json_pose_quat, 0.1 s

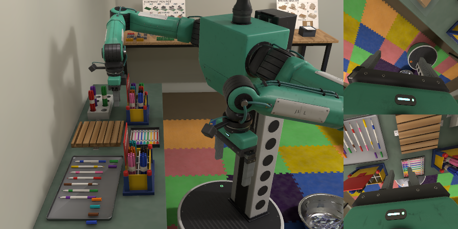R 533 -156 232, 0 1 -100, -40 -92 -1, 38. L 436 516 320, 0 0 -100, 0 -100 0, 110. Base. Camera 880 1067 850, -39 -79 -48, -90 44 0
{"right": {"position": [0.533, -0.156, 0.232], "rotation": [0.004, -0.979, 0.204, -0.001], "gripper": 0.038}, "left": {"position": [0.436, 0.516, 0.320], "rotation": [0.001, 1.000, -0.001, -0.001], "gripper": 0.110}, "base": [0.000, 0.000, 0.000]}

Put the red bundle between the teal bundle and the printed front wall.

{"right": {"position": [0.542, -0.212, 0.224], "rotation": [0.002, -0.979, 0.204, -0.001]}, "left": {"position": [0.436, 0.516, 0.321]}}
